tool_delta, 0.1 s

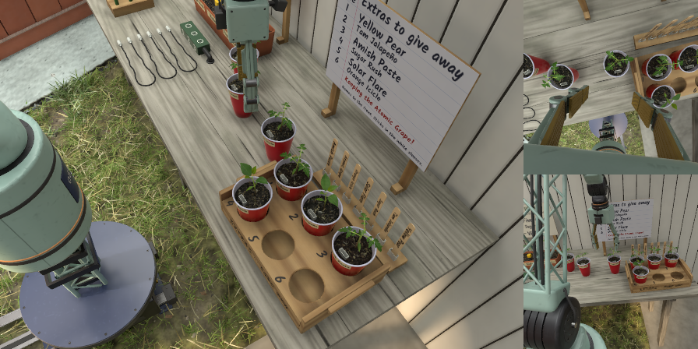R -30 633 728, 0 100 -3, 15 -3 -99, 110. Base. Camera 1672, 0 80 59, 100 -1 0

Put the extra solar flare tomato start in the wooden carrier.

R505442500503500501500 B500500500
